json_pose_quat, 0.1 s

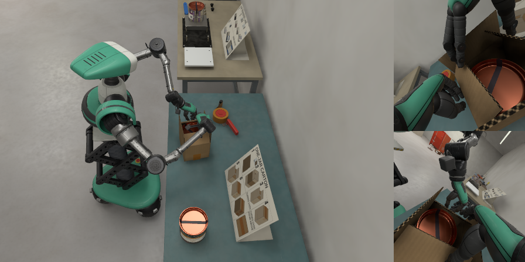R 492 -180 970, 2 21 -98, 5 98 21, 96, tips 15 -19 121, 21 106 124, 4 107 125, -13 107 122, -28 105 102. L 465 -59 907, 0 0 -100, -100 5 0, 6, tips 15 -36 124, 21 -57 125, 4 -58 125, -13 -58 122, -27 -60 109. Base. Camera 194 -1206 2209, 17 62 -77, 97 -22 4
{"right": {"position": [0.492, -0.180, 0.970], "rotation": [0.006, 0.024, 0.994, 0.107], "gripper": 0.096, "thumb": [0.015, -0.019, 0.121], "index": [0.021, 0.106, 0.124], "middle": [0.004, 0.107, 0.125], "ring": [-0.013, 0.107, 0.122], "little": [-0.028, 0.105, 0.102]}, "left": {"position": [0.465, -0.059, 0.907], "rotation": [0.000, 0.689, -0.724, 0.002], "gripper": 0.006, "thumb": [0.015, -0.036, 0.124], "index": [0.021, -0.057, 0.125], "middle": [0.004, -0.058, 0.125], "ring": [-0.013, -0.058, 0.122], "little": [-0.027, -0.060, 0.109]}, "base": [0.000, 0.000, 0.000]}

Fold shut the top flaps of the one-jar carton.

{"right": {"position": [0.493, -0.172, 0.943], "rotation": [0.007, 0.024, 0.998, 0.061], "thumb": [0.015, -0.008, 0.125]}, "left": {"position": [0.465, -0.060, 0.906], "rotation": [0.001, 0.688, -0.725, 0.002], "gripper": 0.007, "thumb": [0.015, -0.037, 0.124], "index": [0.021, -0.058, 0.125], "ring": [-0.013, -0.059, 0.122], "little": [-0.027, -0.061, 0.109]}}
